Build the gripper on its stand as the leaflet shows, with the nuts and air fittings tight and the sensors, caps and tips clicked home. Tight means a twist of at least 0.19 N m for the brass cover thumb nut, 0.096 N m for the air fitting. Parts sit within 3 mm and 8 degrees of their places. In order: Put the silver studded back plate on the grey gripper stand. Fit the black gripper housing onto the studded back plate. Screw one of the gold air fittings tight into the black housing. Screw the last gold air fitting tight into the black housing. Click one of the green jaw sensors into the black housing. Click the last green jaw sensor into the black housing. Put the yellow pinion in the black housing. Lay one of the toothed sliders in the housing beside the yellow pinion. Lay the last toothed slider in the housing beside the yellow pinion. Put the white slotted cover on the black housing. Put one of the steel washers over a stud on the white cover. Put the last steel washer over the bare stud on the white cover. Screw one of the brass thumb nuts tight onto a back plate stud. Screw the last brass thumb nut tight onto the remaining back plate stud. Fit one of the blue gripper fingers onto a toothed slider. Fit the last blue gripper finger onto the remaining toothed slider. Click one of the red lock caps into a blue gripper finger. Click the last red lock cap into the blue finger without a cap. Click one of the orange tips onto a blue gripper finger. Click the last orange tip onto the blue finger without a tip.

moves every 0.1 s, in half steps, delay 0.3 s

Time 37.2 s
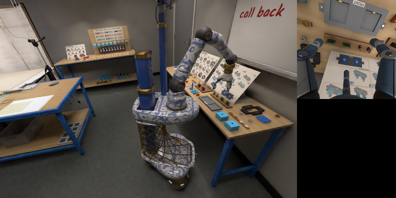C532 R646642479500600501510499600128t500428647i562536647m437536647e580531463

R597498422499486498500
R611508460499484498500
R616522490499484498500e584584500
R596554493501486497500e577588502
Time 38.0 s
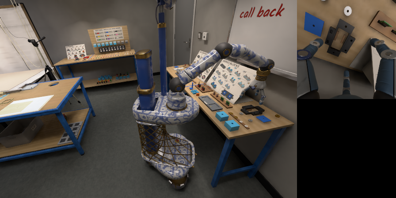C532 R685650451499600500487500599128t500428647i562536647m437536647e608554451

hold
R501500502499500498500
hold
hold
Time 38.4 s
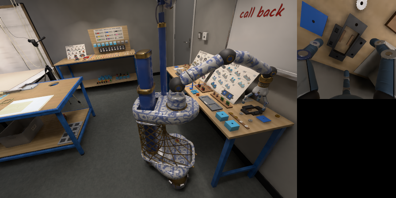C532 R689659448499600501484499599128t500428647i562536647m437536647e614563449

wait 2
R492512495
R487528490
R485538488
R487542490500502500500t500504500i498499500m502499500
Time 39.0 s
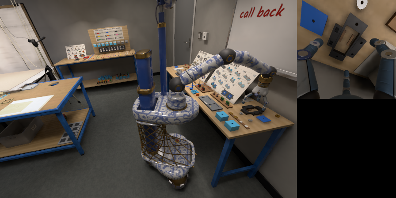C532 R689658448500600500484500599128t500428647i562536647m437536647e614563449

R491536494t500509500i493496500m506496500
R498526497t500512500i490495500m509495500
R500514500i490495500m509495500
Rt500505500i491495500m510495500
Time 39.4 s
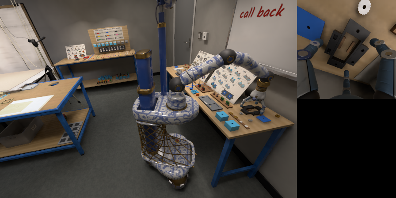C532 R686666446500600500485500599127t500429647i562536647m438536647e614563448

Rt500492500i501500500m504497500
Rt500499501i496496501m504497501
Rt500506501i488492500m510493501
Rt500517500i479488498m519489499
